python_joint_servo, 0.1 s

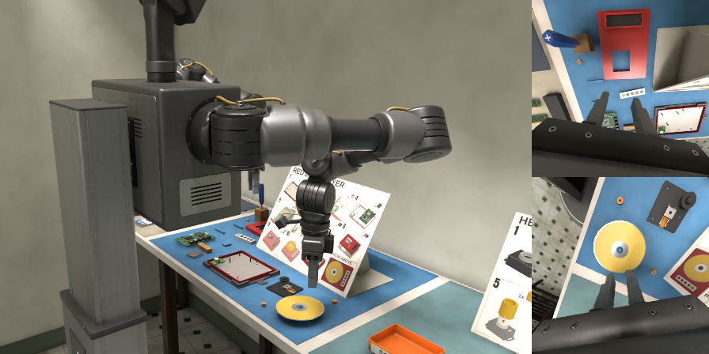R joints 90 25 -119 140 -70 -21 -110, 320 -202 101, 0 0 -100, 76 65 0, 20. L joints 106 38 -125 96 -64 10 -53, 543 332 170, -1 0 -100, -34 -94 0, 40. Torso joints 797. Base. Camera -413 -942 622, 60 76 -25, 78 -62 1
right.servo_j([1.579, 0.436, -2.084, 2.438, -1.219, -0.372, -1.912])
right.gripper.move(0.020)
left.servo_j([1.853, 0.658, -2.187, 1.674, -1.113, 0.183, -0.927])
left.gripper.move(0.040)
torso.move(0.797)
base.move(0.000, 0.000, 0.000)

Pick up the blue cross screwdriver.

right.servo_j([1.578, 0.437, -2.084, 2.436, -1.219, -0.373, -1.914])
left.servo_j([1.855, 0.639, -2.203, 1.446, -1.142, 0.275, -0.980])
